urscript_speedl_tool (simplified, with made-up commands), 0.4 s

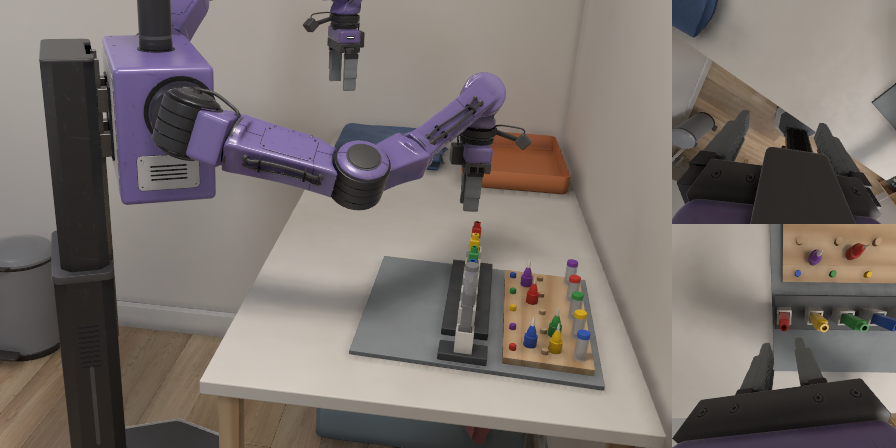R 282 545 1463, -1 100 1, -1 1 -100, 32. L 30 404 1865, 0 100 0, 31 0 -95, 94. Base. Camera 1506, 1 38 92, 100 -4 0

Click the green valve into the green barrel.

right: speedl(in_tool([0.000, 0.000, 0.000, 0.00, -0.01, -0.01]), a=5)
right: rq_move(168)
left: speedl(in_tool([0.000, 0.000, 0.000, 0.00, 0.00, 0.00]), a=5)
left: rq_move(0)
set_base([0.009, 0.000, -0.015])
